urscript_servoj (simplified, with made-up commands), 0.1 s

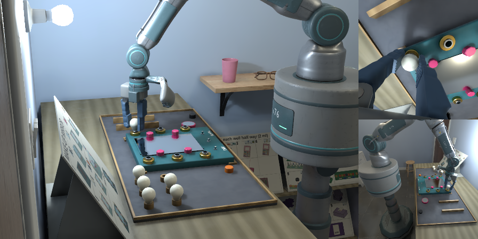R joints 17 57 90 0 33 -67, 609 -173 64, 0 0 -100, -76 65 0, 32. Torso joints 356. Base. Camera 949 1399 663, -28 -90 -34, -96 29 1
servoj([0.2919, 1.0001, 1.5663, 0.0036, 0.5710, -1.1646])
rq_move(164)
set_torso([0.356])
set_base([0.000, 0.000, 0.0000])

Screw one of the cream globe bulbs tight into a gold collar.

servoj([0.2880, 1.0039, 1.5586, 0.0044, 0.5761, -1.0481])
rq_move(171)
